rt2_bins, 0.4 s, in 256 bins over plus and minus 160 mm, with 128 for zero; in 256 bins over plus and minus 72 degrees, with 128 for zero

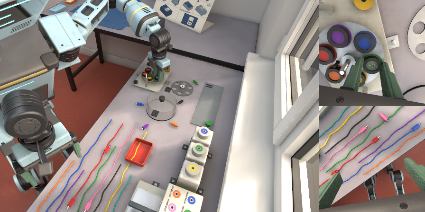R 499 9 199, 0 0 -100, 0 -100 0, 110. L 250 597 41, 0 0 -100, 100 -6 0, 30. Base. Camera 858 3 732, -48 49 -73, 67 74 6

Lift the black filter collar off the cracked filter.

0 128 128 128 128 128 128 0 134 122 151 128 128 127 192 128 128 128
